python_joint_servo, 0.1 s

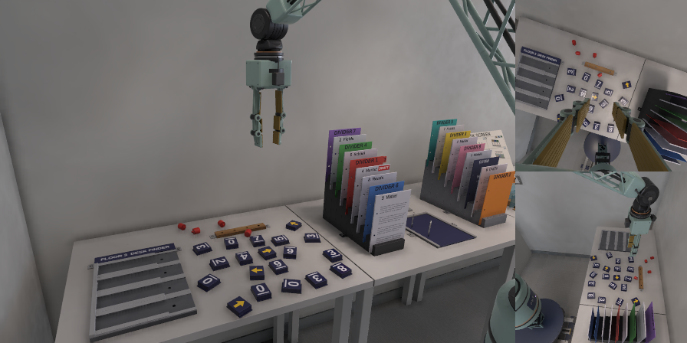R joints -4 30 89 0 61 9, 824 56 393, 0 0 -100, -9 -100 0, 59. Torso joints 105. Base. Camera -17 749 639, 75 -58 -31, -61 -79 0
arm.servo_j([-0.071, 0.524, 1.559, 0.000, 1.060, 0.160])
arm.gripper.move(0.059)
torso.move(0.105)
base.move(0.000, 0.000, 0.000)

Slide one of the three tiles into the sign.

arm.servo_j([-0.071, 0.522, 1.557, 0.000, 1.063, 0.160])
torso.move(0.080)
